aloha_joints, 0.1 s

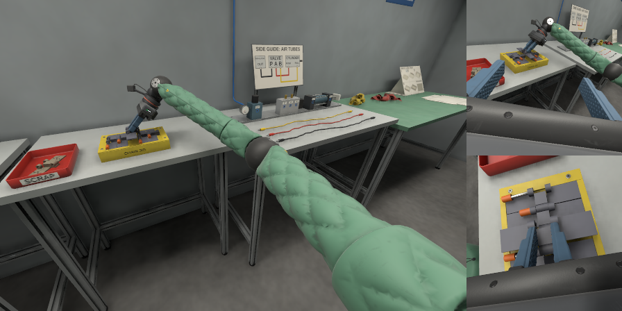R joints 81 8 -56 56 -81 85 -54, 973 144 939, -11 69 -72, 99 16 0, 20. L joints 16 48 36 145 -94 70 10, 512 381 1104, 81 -58 -7, -59 -81 -1, 110. Torso joints 446. Base. Camera 147 -24 1231, 82 -27 -50, -31 -95 1
[0.275, 0.838, 0.628, 2.524, -1.648, 1.213, 0.167, 1.00, 1.417, 0.137, -0.981, 0.983, -1.405, 1.480, -0.934, 0.19, 0.446, 0.000, 0.000, 0.000]

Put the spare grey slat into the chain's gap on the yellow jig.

[0.275, 0.838, 0.628, 2.524, -1.648, 1.213, 0.166, 1.00, 1.415, 0.138, -0.982, 0.985, -1.407, 1.476, -0.932, 0.00, 0.447, 0.000, 0.000, 0.000]
